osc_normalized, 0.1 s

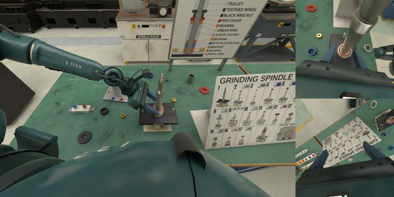R 387 -307 390, 0 0 -100, 0 100 0, 110. L 386 59 116, 8 -73 -67, -99 -12 0, 55. Base. Head 15 50. Camera 104 19 502, 62 17 -77, 26 -97 0

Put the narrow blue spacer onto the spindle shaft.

[0.000, 0.000, 0.000, 0.000, 0.000, 0.000, -1.00, 0.096, 0.075, 0.004, 0.000, 0.000, 0.000, 0.00, 0.000, 0.000, 0.000, 0.000, 0.000]
